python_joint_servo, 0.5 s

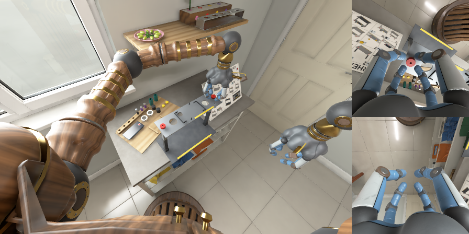R joints 91 84 -90 139 86 -95 47, 426 -410 249, 0 0 -100, 100 2 0, 38, tips 0 -29 179, 28 0 179, 0 29 178, -28 0 179. L joints 12 88 -83 85 87 -96 104, 696 -87 303, 0 0 -100, -85 -52 0, 39, tips 0 29 178, 30 0 179, 0 -29 179, -30 0 179. Torso joints 434. Base. Camera 110 12 811, 60 13 -79, 21 -98 0
right.servo_j([1.586, 1.462, -1.568, 2.430, 1.496, -1.653, 0.821])
right.gripper.move(0.038)
right.move_thumb(0.000, -0.029, 0.179)
right.move_index(0.028, 0.000, 0.179)
right.move_middle(0.000, 0.029, 0.178)
right.move_ring(-0.028, 0.000, 0.179)
left.servo_j([0.212, 1.541, -1.451, 1.478, 1.527, -1.681, 1.815])
left.gripper.move(0.039)
left.move_thumb(0.000, 0.029, 0.178)
left.move_index(0.030, 0.000, 0.179)
left.move_middle(0.000, -0.029, 0.179)
left.move_ring(-0.030, 0.000, 0.179)
torso.move(0.434)
base.move(0.000, 0.000, 0.000)

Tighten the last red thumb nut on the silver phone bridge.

right.servo_j([1.588, 1.453, -1.586, 2.430, 1.476, -1.648, 0.819])
right.move_index(0.029, 0.000, 0.178)
right.move_middle(0.000, 0.028, 0.178)
right.move_ring(-0.028, 0.000, 0.178)
left.servo_j([0.207, 1.519, -1.442, 1.478, 1.502, -1.695, 2.748])
left.gripper.move(0.040)
left.move_thumb(0.000, 0.030, 0.179)
left.move_middle(0.000, -0.030, 0.178)
torso.move(0.441)
